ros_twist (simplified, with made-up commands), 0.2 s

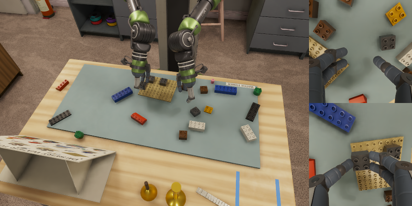R 439 -63 74, -5 0 -100, -99 12 5, 25, tips 0 -20 143, 12 22 146, -12 22 146. L 465 134 78, -1 -1 -100, 85 53 -2, 46, tips 0 32 145, 12 -31 147, -12 -31 146. Base. Camera 1065 198 816, -57 -20 -80, -24 97 -6

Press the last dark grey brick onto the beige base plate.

right_twist: {linear: {x: -0.020, y: 0.018, z: -0.071}, angular: {x: 0.00, y: 0.01, z: 0.03}}
right_gripper: {position: 0.010}
right_thumb: {thumb_x: 0.000, thumb_y: 0.000, thumb_z: 0.000}
right_index: {index_x: 0.000, index_y: 0.000, index_z: 0.000}
right_middle: {middle_x: 0.000, middle_y: 0.000, middle_z: 0.000}
left_twist: {linear: {x: 0.093, y: 0.115, z: -0.018}, angular: {x: 0.00, y: -0.03, z: 0.60}}
left_gripper: {position: 0.046}
left_thumb: {thumb_x: 0.000, thumb_y: 0.000, thumb_z: 0.000}
left_index: {index_x: 0.000, index_y: 0.000, index_z: 0.000}
left_middle: {middle_x: 0.000, middle_y: 0.000, middle_z: 0.000}
cmd_vel: {linear: {x: 0.000, y: 0.000}, angular: {z: 0.00}}
